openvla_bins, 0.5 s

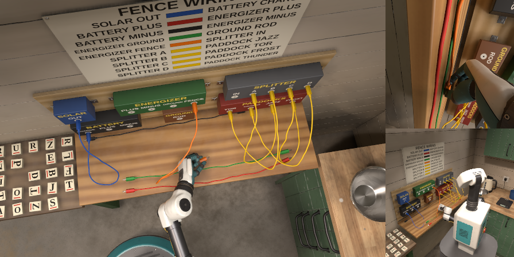R 33 122 1298, 72 -30 62, -53 -82 21, 0, tips 15 37 124, 15 59 126, 6 44 72, -10 40 63, -21 39 57. Base. Camera 1293, 0 -27 -96

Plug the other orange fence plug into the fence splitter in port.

128 128 128 128 128 128 0 128 128 128 128 127 128 128 128 124 128 128 125 128 129 126 128 128 128
